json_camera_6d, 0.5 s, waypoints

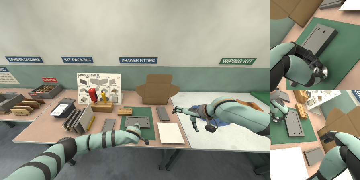R 260 168 480, 0 81 58, -57 -48 67, 81, tips 13 -27 93, 18 106 92, 3 108 93. L 16 297 626, 0 77 64, -17 63 -76, 10, tips 12 -26 104, 20 -48 105, 5 -50 105. Base. Camera 631, 0 -81 -59
{"right": {"position": [0.260, 0.168, 0.480], "rotation": [-0.822, 0.334, -0.461, -0.569, -0.480, 0.667], "gripper": 0.081, "thumb": [0.013, -0.027, 0.093], "index": [0.018, 0.106, 0.092], "middle": [0.003, 0.108, 0.093]}, "left": {"position": [0.016, 0.297, 0.626], "rotation": [0.985, 0.110, -0.133, -0.173, 0.625, -0.761], "gripper": 0.010, "thumb": [0.012, -0.026, 0.104], "index": [0.020, -0.048, 0.105], "middle": [0.005, -0.050, 0.105]}, "base": [0.000, 0.000, 0.000]}

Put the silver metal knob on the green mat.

{"right": {"position": [0.191, 0.188, 0.564], "rotation": [-0.940, 0.205, -0.272, -0.340, -0.551, 0.762], "gripper": 0.081, "thumb": [0.013, -0.021, 0.097], "index": [0.018, 0.101, 0.096], "middle": [0.003, 0.104, 0.095]}, "left": {"position": [-0.017, 0.269, 0.602], "rotation": [0.964, 0.166, -0.209, -0.267, 0.607, -0.748], "gripper": 0.029, "thumb": [0.012, -0.018, 0.104], "index": [0.020, -0.059, 0.105], "middle": [0.005, -0.060, 0.105]}, "base": [0.000, 0.000, 0.000]}
